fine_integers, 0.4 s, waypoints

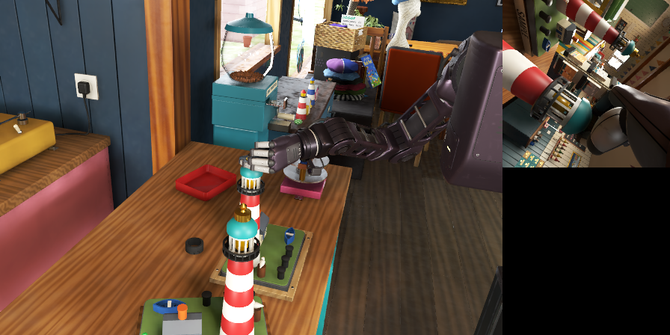R 485 -19 266, 99 4 -16, -4 100 -1, 0, tips 13 31 103, 15 40 102, 5 39 52, -9 36 47, -18 35 43. Base. Camera 256 769 652, 23 -87 -44, -96 -28 5
48496,-1928,26583,-363,17321,219,0,1346,3136,10265,1495,3954,10158,527,3935,5178,-866,3628,4703,-1826,3502,4285,0,0,0

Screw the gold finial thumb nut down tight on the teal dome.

48310,-2559,26634,2417,17210,-2073,0,2097,6973,7684,2109,1433,8325,515,3786,5264,-877,3653,4692,-1770,3420,4343,48,8,1
